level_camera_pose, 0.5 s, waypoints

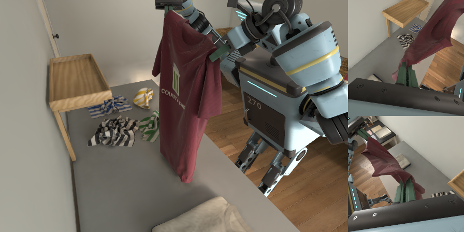R -23 150 900, -2 68 -73, -100 -2 1, 3. L 123 199 615, -58 68 45, 62 1 78, 2. Base. Camera 1611, 0 56 83, 100 0 0
R494537475498568427400498501003 L531550404442568545562501578002 B500500500

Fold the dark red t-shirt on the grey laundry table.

R497540478509575434401500487001 L536539401454574549572499569000
